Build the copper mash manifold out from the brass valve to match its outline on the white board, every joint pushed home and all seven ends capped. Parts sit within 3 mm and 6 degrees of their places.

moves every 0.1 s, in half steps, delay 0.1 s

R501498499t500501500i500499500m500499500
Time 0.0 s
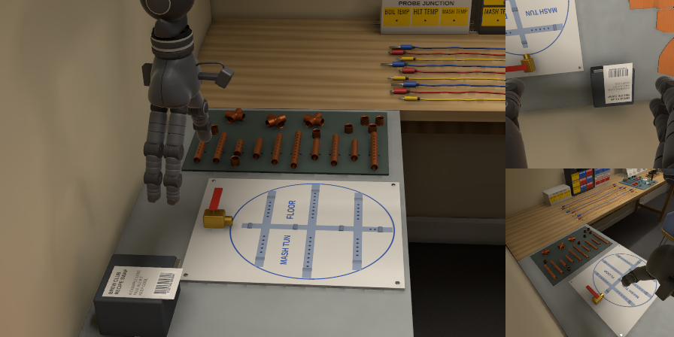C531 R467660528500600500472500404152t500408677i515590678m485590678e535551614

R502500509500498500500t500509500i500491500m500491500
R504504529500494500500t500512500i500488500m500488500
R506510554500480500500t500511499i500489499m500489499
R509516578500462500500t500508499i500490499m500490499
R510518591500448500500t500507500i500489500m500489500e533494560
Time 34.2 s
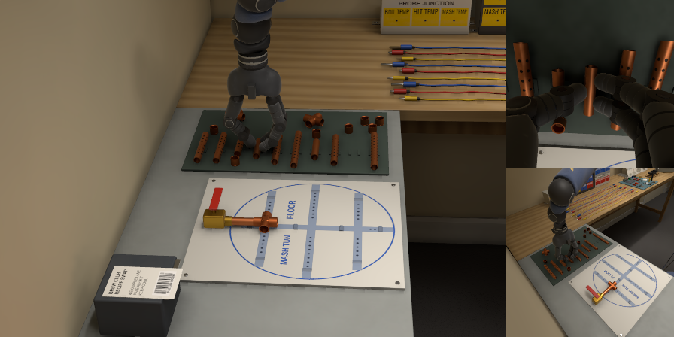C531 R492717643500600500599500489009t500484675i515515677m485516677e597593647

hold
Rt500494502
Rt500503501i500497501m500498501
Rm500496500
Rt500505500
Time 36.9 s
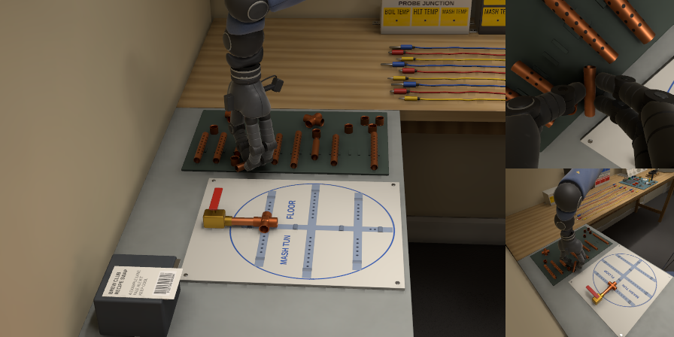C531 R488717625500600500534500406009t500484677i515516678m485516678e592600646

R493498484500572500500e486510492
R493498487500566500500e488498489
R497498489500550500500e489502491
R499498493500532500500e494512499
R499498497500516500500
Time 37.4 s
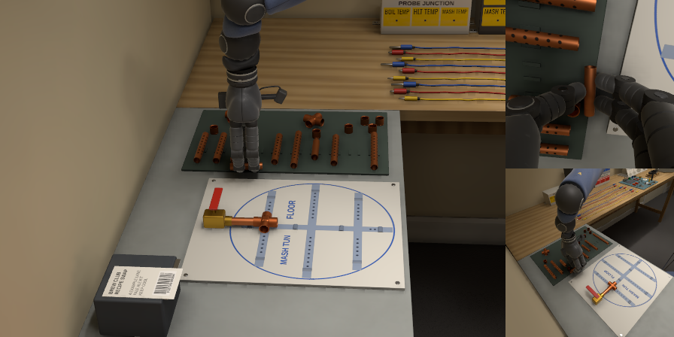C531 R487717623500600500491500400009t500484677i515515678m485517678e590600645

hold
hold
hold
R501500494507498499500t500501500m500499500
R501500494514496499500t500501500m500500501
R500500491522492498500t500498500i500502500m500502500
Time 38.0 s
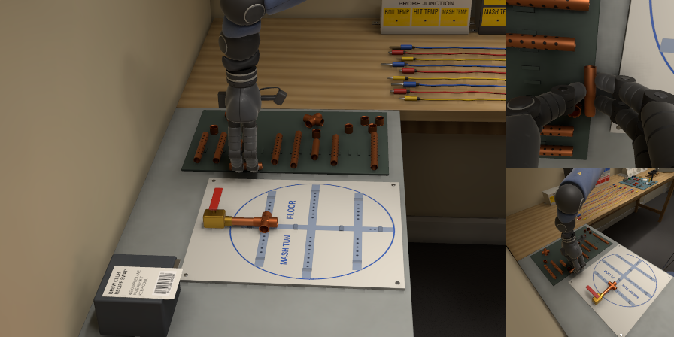C531 R487718623500600502489502401010t500484677i515515678m485517678e589599643

R500502491526490498500t500497500i500503500m500503500
R502504492523492499500t500497500i500503500
R501502494516496500500m500501500
R502502496t500498500
R502502496503500499500
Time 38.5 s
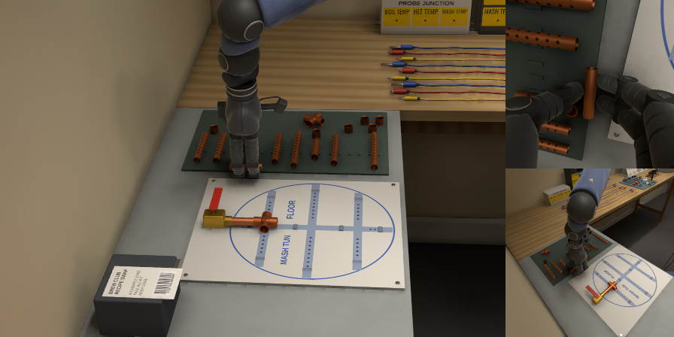C531 R487719622500598520495520402016t500480677i515519678m485519678e584596637

R501502498
hold
hold
Rt500506499i500496500m500496500
hold
Rt500506500m500496501
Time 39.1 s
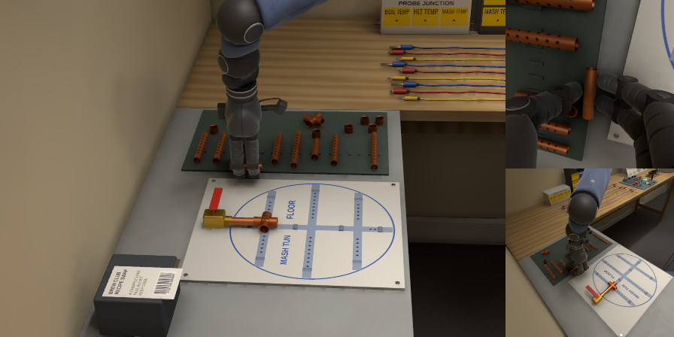C531 R487719622501598520495520402012t500482677i515517678m485517678e584596637

Rt500503499i500499500m500499500
Rt500510495i500494497m500493497
Rt500516492i500488495m500488495
Rt500517492i500487495m500487495
Rt500517493i500487495m500486495
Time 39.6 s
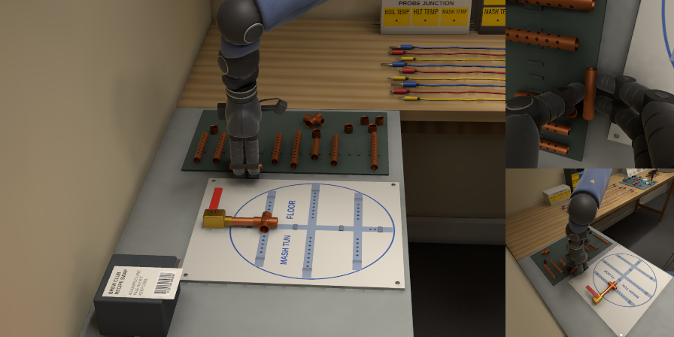C531 R487719622501598520495520402009t500484676i515516677m485516678e584596637

Rt500516493
hold
hold
R501490498
R502480496e498486492
R504462489e500456479
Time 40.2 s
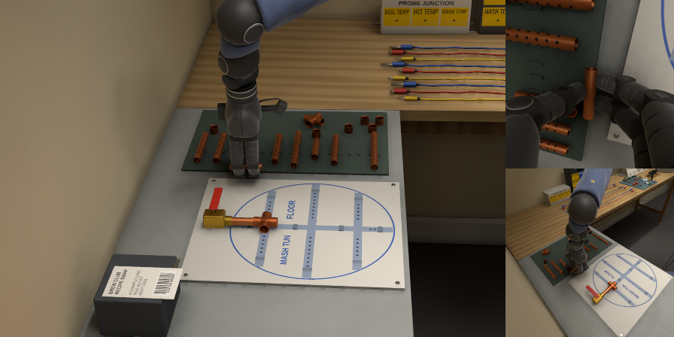C531 R487718623501598520495520402008t500484676i515516677m485515678e584595636

R511448472498500499500e505444478
R528452440496502500500e513460493
R543468410490504501500e518482510
R552484389487504499500e517496514
R556492382485504498500e513506514
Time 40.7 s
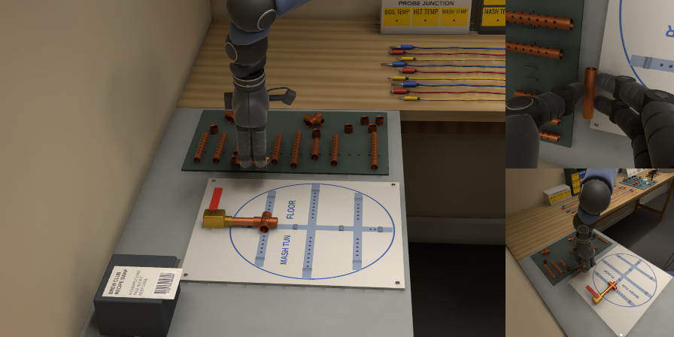C531 R495709606500599515493515401008t500484676i515516677m485515678e588585635

R559500377485504498500e508512514
R559502377485504498500e504516514
R557508381485504498500e498526512
R551516391485504498500e494530511
R536526422489504499500
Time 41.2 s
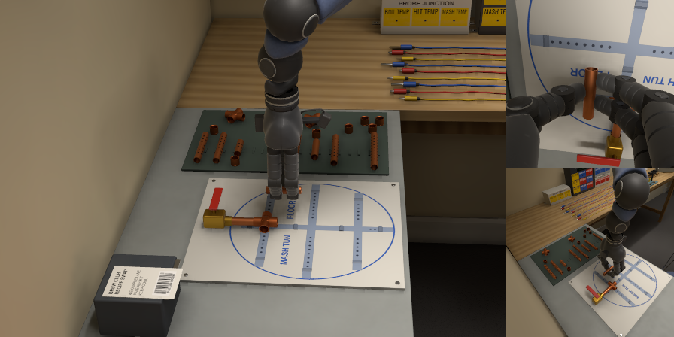C531 R509710578501600504490504401008t500484676i515516677m485515678e589588638

R522532453
R511530476496500498500
R503520490
R501510498
hold
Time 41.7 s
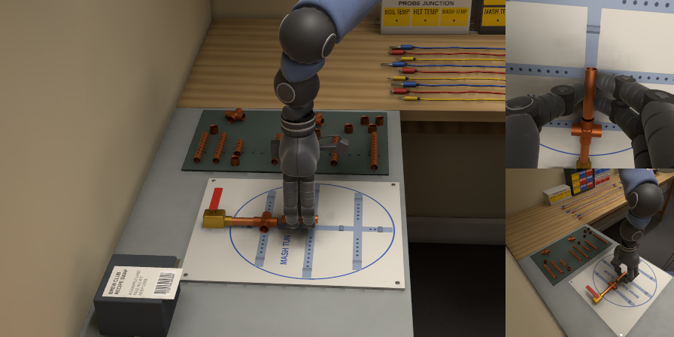C531 R513717570502600500489500401008t500484676i515516677m485515678e587593638

hold
hold
R499498497
R497500496
R495502497
R492502498
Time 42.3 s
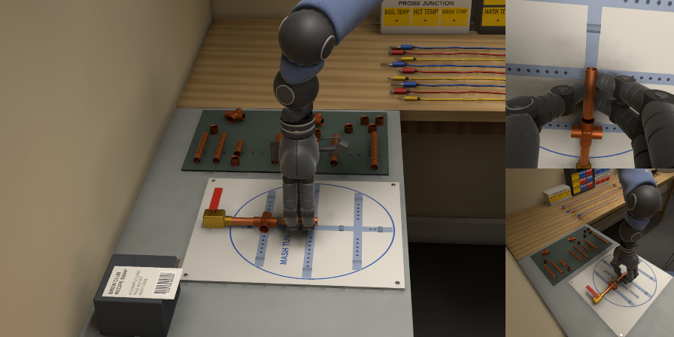C531 R512717569502600500489500401008t500484676i515516677m485515678e586593638

R494500499
R494498499
R494498499500500500500
R494498499
R494498499t500515494i500486495m500486494
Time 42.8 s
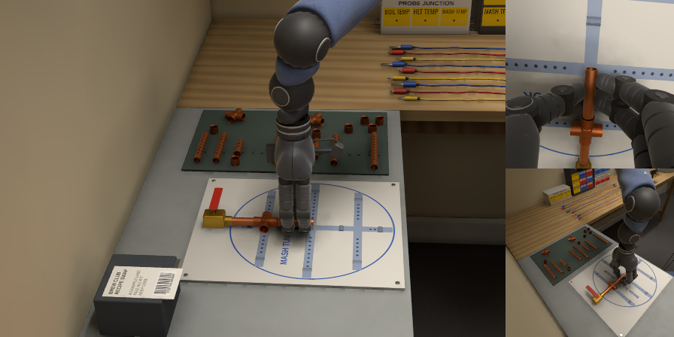C531 R510718570502600500489500401008t500484676i515516677m485515678e585594637

R494496499
hold
R496496498
hold
hold
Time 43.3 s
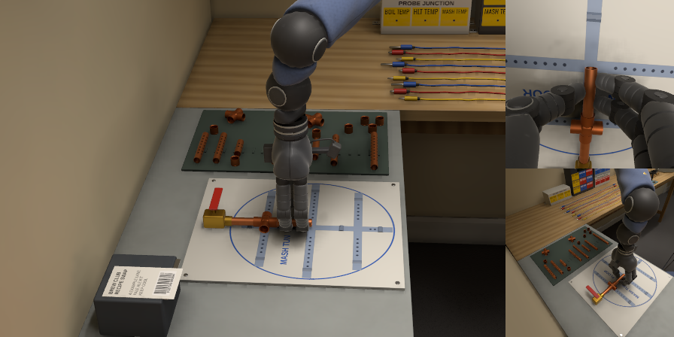C531 R510718570502600500489500401008t500484676i515515678m485515677e585594637

Rt500512495i500490496m500490496
R498494499t500504499i500497499m500496499
Rt500499500i500501500m500501500
R498492499t500498500i500502500m500502500
R499486497t500497500i500503500m500503500
R501480498t500496500i500504500m500504500
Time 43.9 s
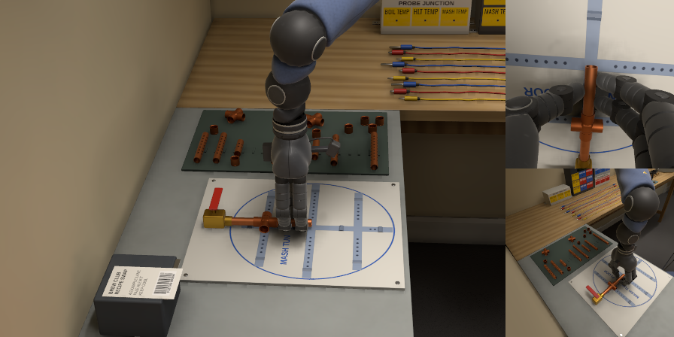C531 R509717570502600500489500401013t500482676i515517678m485517678e585593637

R502466508t500488500i500512500m500512500
R504456525t500486500i500514500m500514500e523474508
R509462562e542478528
R512476598500498500500t500494500e556486543
R517488623e566498555
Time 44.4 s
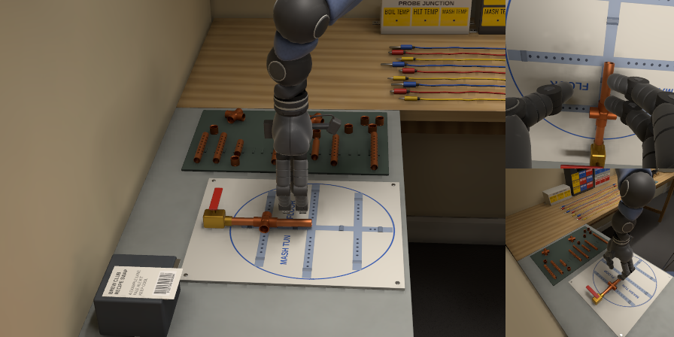C531 R511709582502600500490500401042t500467677i515532678m485531678e594588643

R517494630e567502553
R517496630502498501500e564504549
R518500629e559504542
R518500629e557506538
R517500630502500501500e554506534
